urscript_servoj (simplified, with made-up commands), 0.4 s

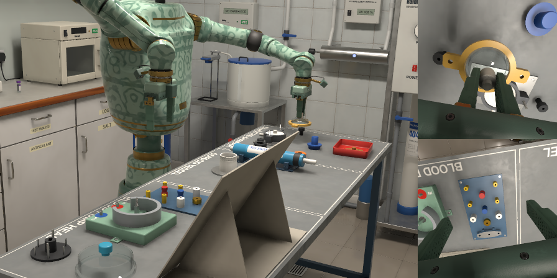R joints 6 121 -28 120 125 -62 33, 308 -479 224, 0 0 -100, 0 100 0, 110. L joints 80 49 -90 80 -126 93 -1, 523 337 115, 0 1 -100, -8 -100 -1, 23. Torso joints 388. Base. Camera 1057 -1883 601, -38 89 -26, 92 40 3
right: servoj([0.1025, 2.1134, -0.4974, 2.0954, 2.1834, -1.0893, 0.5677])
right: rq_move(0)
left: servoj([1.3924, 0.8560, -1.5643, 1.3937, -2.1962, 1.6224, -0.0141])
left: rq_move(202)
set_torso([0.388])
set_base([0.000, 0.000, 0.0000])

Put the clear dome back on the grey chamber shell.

right: servoj([0.1006, 2.1133, -0.4948, 2.0951, 2.1833, -1.0900, 0.5691])
left: servoj([1.3394, 0.9943, -1.5693, 1.8184, -2.2872, 1.6359, 0.2745])
left: rq_move(222)
set_base([0.000, 0.000, 0.0005])
